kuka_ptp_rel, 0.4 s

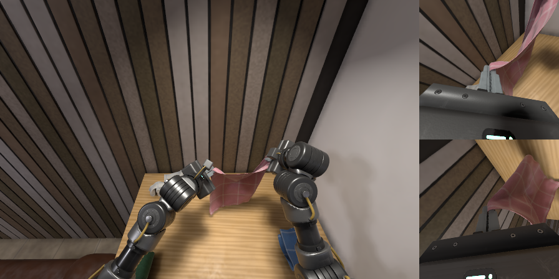R joints 28 3 -15 117 39 -98 94, 619 -217 1145, 72 13 -68, -65 47 -60, 2. L joints 21 2 -32 110 -11 -62 -16, 598 -7 1103, 78 -44 -44, -62 -55 -55, 2. Torso joints 902. Base. Head 0 38. Camera 136 0 1610, 79 0 -62, 0 -100 0

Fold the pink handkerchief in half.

R: PTP_REL {A1 0.48, A2 3.74, A3 -4.34, A4 -0.40, A5 2.61, A6 0.44, A7 16.15}
R: GRIP(0.0)
L: PTP_REL {A1 1.89, A2 0.74, A3 -1.82, A4 0.00, A5 3.00, A6 -1.54, A7 -2.27}
L: GRIP(0.0)
